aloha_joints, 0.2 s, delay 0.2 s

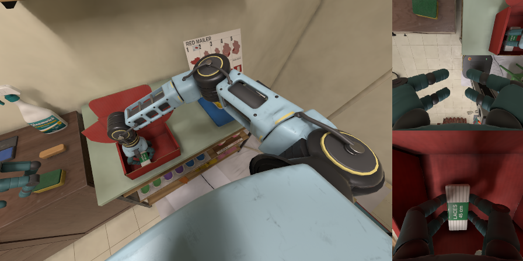R joints 90 6 -112 85 -87 67 -10, 431 66 36, -1 0 -100, -2 -100 0, 33, tips 19 -24 130, 19 25 131, -19 25 131, -19 -24 131. L joints 136 73 -120 128 -72 95 -38, 367 304 245, 0 0 -100, -1 -100 0, 25, tips 19 20 110, 19 -20 109, -19 -20 109, -19 20 109. Torso joints 703. Base. Head -32 56. Camera 119 2 581, 47 -32 -82, -53 -85 3
[2.380, 1.267, -2.101, 2.230, -1.261, 1.656, -0.668, 0.22, 0.019, 0.020, 0.110, 0.019, -0.020, 0.109, -0.019, -0.020, 0.109, -0.019, 0.020, 0.109, 1.571, 0.097, -1.947, 1.484, -1.526, 1.170, -0.178, 0.30, 0.019, -0.024, 0.130, 0.019, 0.025, 0.131, -0.019, 0.025, 0.131, -0.019, -0.024, 0.131, 0.703, 0.000, 0.000, 0.000, -0.553, 0.979]

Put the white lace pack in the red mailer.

[2.379, 1.267, -2.101, 2.230, -1.261, 1.654, -0.667, 0.22, 0.019, 0.020, 0.110, 0.019, -0.020, 0.109, -0.019, -0.020, 0.109, -0.019, 0.020, 0.109, 1.539, 0.084, -1.974, 1.461, -1.556, 1.133, -0.174, 0.16, 0.019, -0.018, 0.128, 0.019, 0.013, 0.127, -0.019, 0.013, 0.127, -0.019, -0.013, 0.127, 0.703, 0.000, 0.000, 0.000, -0.553, 0.979]
